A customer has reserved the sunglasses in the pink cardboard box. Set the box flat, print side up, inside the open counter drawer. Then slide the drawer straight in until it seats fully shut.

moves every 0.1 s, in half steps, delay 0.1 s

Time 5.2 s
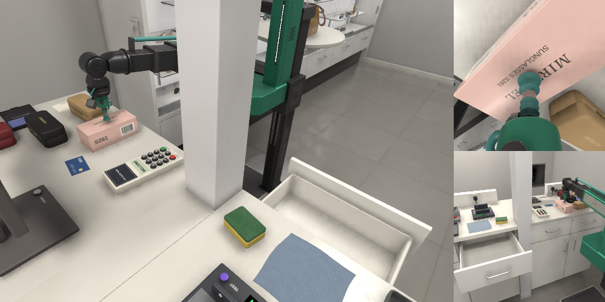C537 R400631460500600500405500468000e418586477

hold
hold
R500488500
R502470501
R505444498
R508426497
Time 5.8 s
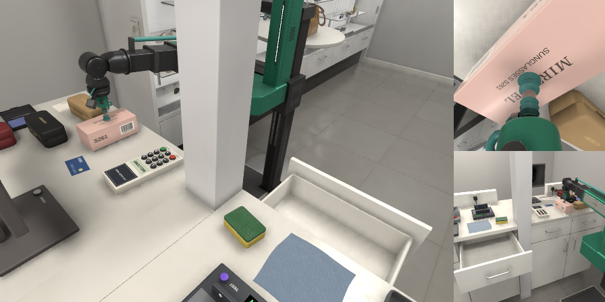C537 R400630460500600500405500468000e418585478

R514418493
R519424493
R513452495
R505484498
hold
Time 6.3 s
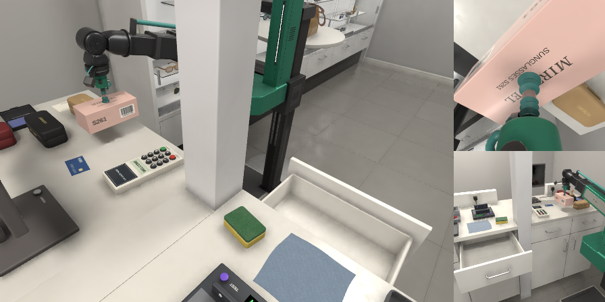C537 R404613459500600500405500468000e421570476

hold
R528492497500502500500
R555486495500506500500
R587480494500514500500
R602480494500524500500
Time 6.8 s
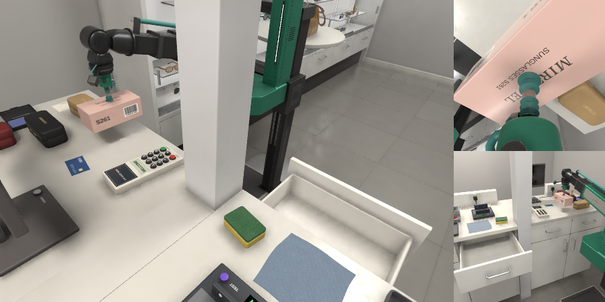C537 R409611458500600500405500470000e426569476

R609482493500532500500
R613484493500536500500
R611488494500536500500
R611492494498536499500
R615496494499538497500
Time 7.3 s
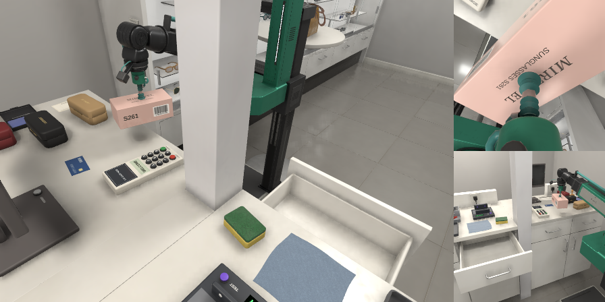C537 R435608456499600500400499494000e451566476

R615500494501538498500
R612502492500536500500
R610506491500536500500
R612508490499538497500
R611512487499538497500
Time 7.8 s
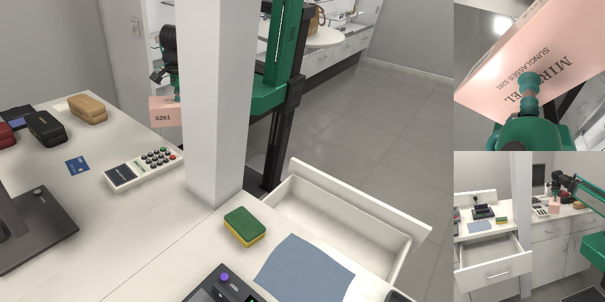C537 R467608454499600500405499531000e476567476

R611514483498536499500
R608516477500536500500
R610520471500538500500
R608522466501538498500
R604522460499538497500
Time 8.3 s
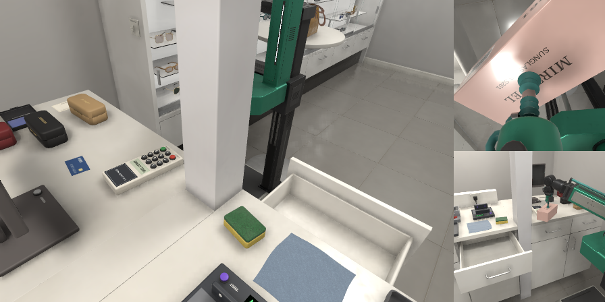C537 R496612449499600500420499560000e500571472

R600522454498536499500
R598524446500536500500
R596526440501538498500
R590528438499538497500
R589528435498536499500
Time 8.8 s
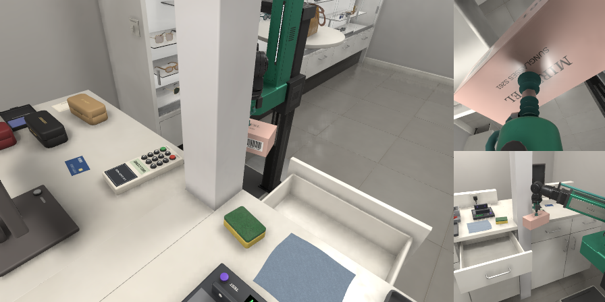C537 R522618436500600501445499583000e521576460

R587530430500532500500
R584530428500526500500
R579532428500516500500
R575536427
R576542425
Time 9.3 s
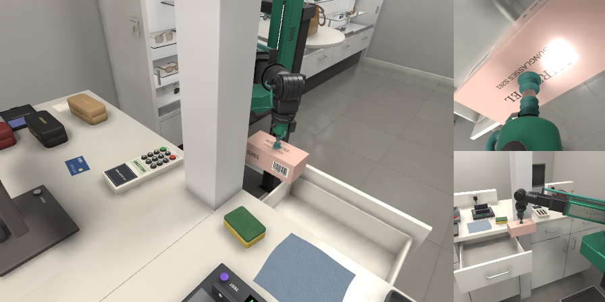C537 R545627418499600500468499595000e540582442

R575546427
R570550433
R569558435
R562568441
R556576449
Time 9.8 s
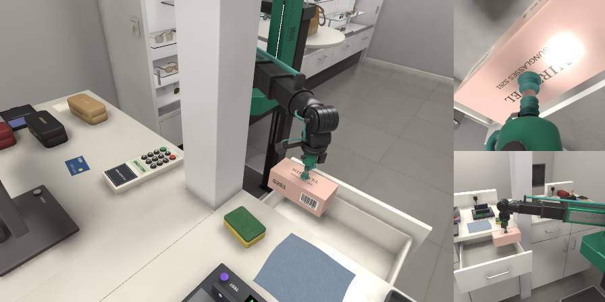C537 R564640399499600500468499595000e557593423

R548588458
R538594469
R524598480
R512596488
R504580495
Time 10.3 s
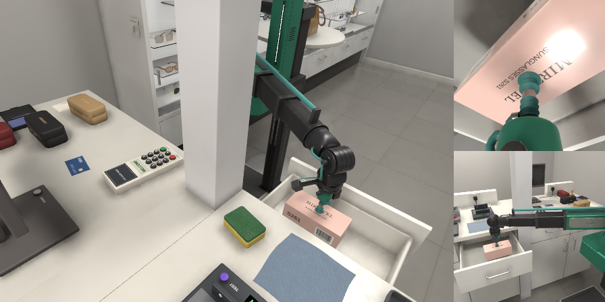C537 R576664389499600500468499595000e567613412

R500556500
R499536502
R500524500
R500512500
R500504500
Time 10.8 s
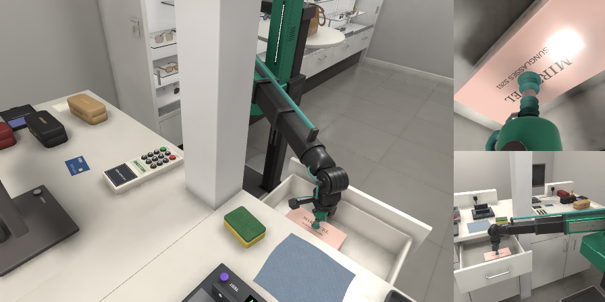C537 R576679388500600500468500595000e568626412

hold
hold
R500504500500500500530
hold
hold
hold
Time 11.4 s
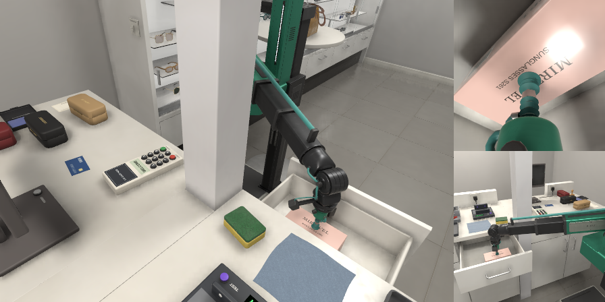C537 R576679388500600500468500595000e568627412

hold
hold
R500492500
R501478503
R506458507497500503500
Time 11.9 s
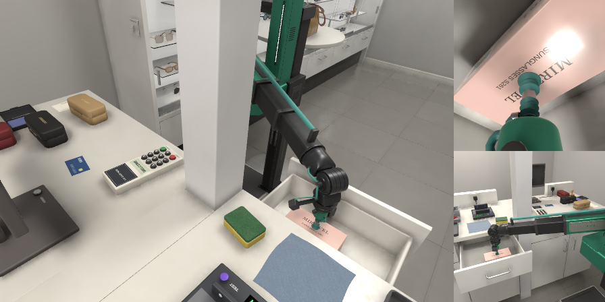C537 R576678388500600500468500595040e568627412

R511438514487500509500
R519428522478500519500
R526434530473500525500
R530444531470500526500
R533450537470500526500
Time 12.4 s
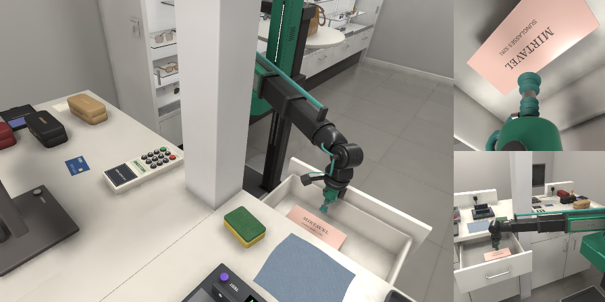C537 R581663393486598484468510594040e576614422

R536454541470500526500
R540458543470500526500
R542464543470500526500
R544468544470500528500
R547474546470500528500
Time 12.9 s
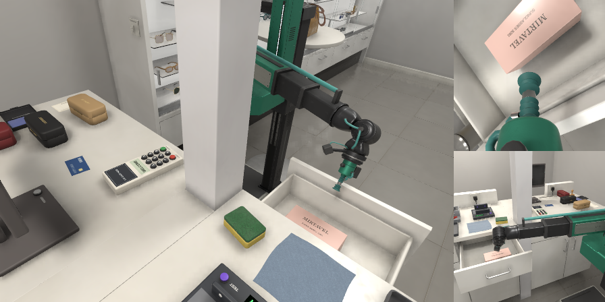C537 R591652404463584460463527589040e593609442

R552484546470500526500
R553494547470500528500
R556504546470500528500
R554518540468500527500
R550532534469500525500
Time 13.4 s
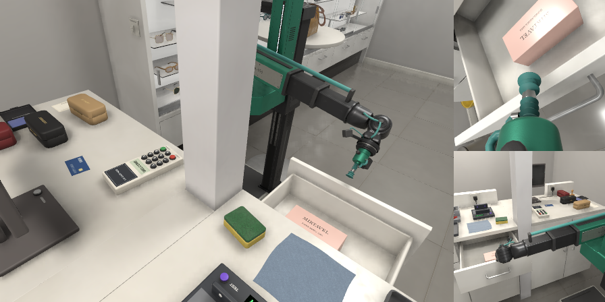C537 R605649416445558440454540580040e612617461

R543546522470500526500
R533560509470500526500
R516562494477500522500
R498558481484500515500
R489540480492500507500
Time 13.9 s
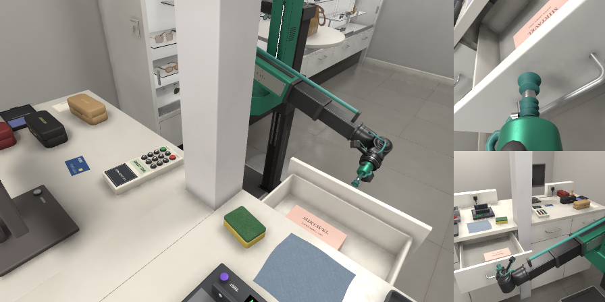C537 R613663419436529429445547569040e626640469

R492520490
hold
hold
hold
R491498487
R479498475
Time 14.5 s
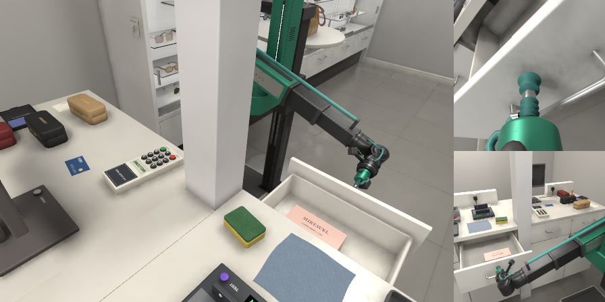C537 R612667417435526428444547568040e625647467

R472500470
R469500466
R459498455
R446498440
R438500430
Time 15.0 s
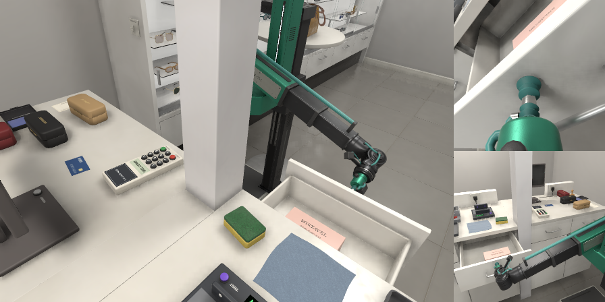C537 R606667410435526428444547568040e619647460

R433500425
R430500422
R430498422
R430498422
R431498424
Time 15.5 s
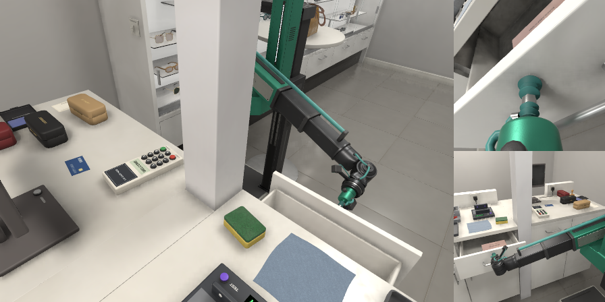C537 R588667390435526428444547568040e605647444

R429500424
R430500422
R433500425
R436500429
R442500438
